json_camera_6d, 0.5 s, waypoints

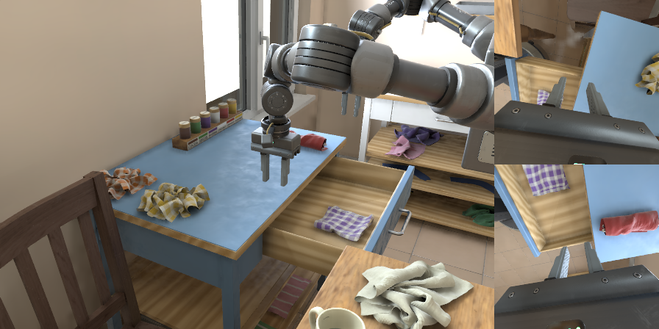R 349 -178 1456, 0 91 42, -87 -21 45, 30. L 69 34 1070, 1 90 43, -87 -20 46, 40. Base. Camera 1385, -1 -90 -43
{"right": {"position": [0.349, -0.178, 1.456], "rotation": [-0.497, 0.370, -0.785, -0.868, -0.209, 0.451], "gripper": 0.030}, "left": {"position": [0.069, 0.034, 1.070], "rotation": [-0.499, 0.374, -0.781, -0.866, -0.205, 0.455], "gripper": 0.040}, "base": [0.000, 0.000, 0.000]}

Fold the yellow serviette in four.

{"right": {"position": [0.349, -0.178, 1.456], "rotation": [-0.496, 0.371, -0.785, -0.868, -0.208, 0.450], "gripper": 0.030}, "left": {"position": [0.069, 0.034, 1.070], "rotation": [-0.499, 0.374, -0.781, -0.866, -0.205, 0.455], "gripper": 0.040}, "base": [0.036, 0.000, -0.001]}
